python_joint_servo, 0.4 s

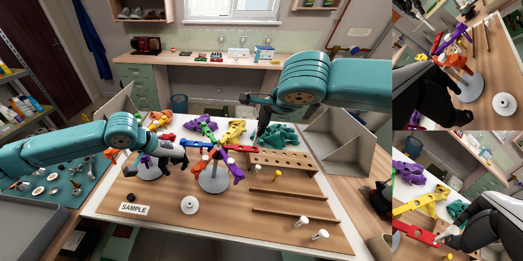R joints 112 36 -97 113 68 -86 90, 500 -138 339, -1 1 -100, 98 -21 -1, 8, tips 15 31 125, 15 64 126, 7 44 66. L joints 67 53 -69 125 70 -61 9, 400 119 214, -1 -1 -100, -50 87 0, 22, tips 15 -21 125, 15 -73 125, 6 -43 74. Torso joints 365. Base. Head 8 41. Camera 133 12 630, 75 10 -65, 14 -99 0
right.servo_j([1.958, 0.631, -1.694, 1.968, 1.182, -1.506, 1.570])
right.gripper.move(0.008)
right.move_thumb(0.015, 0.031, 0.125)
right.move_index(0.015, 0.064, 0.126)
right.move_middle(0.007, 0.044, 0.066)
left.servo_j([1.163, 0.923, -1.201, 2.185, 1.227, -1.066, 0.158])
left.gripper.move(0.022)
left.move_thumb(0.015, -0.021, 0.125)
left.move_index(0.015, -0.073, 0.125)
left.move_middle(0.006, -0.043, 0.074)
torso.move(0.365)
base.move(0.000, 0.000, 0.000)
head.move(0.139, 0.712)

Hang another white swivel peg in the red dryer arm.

right.servo_j([1.918, 0.504, -1.708, 1.893, 1.141, -1.505, 1.643])
right.gripper.move(0.000)
right.move_thumb(0.015, 0.037, 0.123)
right.move_index(0.016, 0.058, 0.124)
left.servo_j([0.943, 0.912, -1.292, 2.159, 0.903, -0.920, 0.270])
left.move_index(0.015, -0.073, 0.126)
left.move_middle(0.006, -0.044, 0.074)
